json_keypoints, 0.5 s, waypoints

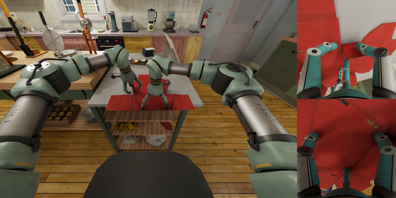R 547 -36 854, 0 0 -100, -100 -2 0, 142, tips 0 -81 146, 71 41 146, -70 40 146. L 649 107 891, 22 -12 -97, 86 49 14, 56, tips 0 36 147, 31 -18 147, -31 -18 147. Base. Head 0 42. Camera 108 1 1285, 74 0 -67, 0 -100 0
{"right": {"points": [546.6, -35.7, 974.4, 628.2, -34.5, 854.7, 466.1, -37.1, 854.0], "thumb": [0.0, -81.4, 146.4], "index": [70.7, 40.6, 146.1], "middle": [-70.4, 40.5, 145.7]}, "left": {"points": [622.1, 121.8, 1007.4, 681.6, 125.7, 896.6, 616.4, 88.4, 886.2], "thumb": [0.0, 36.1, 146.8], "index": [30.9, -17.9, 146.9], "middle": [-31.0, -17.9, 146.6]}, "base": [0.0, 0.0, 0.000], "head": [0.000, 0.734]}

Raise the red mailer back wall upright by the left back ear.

{"right": {"points": [546.6, -37.5, 965.2, 622.2, -36.3, 845.1, 470.5, -38.8, 845.4], "thumb": [0.0, -79.0, 148.2], "index": [64.4, 36.9, 148.6], "middle": [-65.4, 36.4, 148.7]}, "left": {"points": [623.6, 120.6, 1006.1, 678.8, 122.0, 894.5, 621.9, 89.6, 885.5], "thumb": [0.0, 30.1, 146.8], "index": [25.9, -14.9, 146.9], "middle": [-27.0, -15.9, 146.6]}}
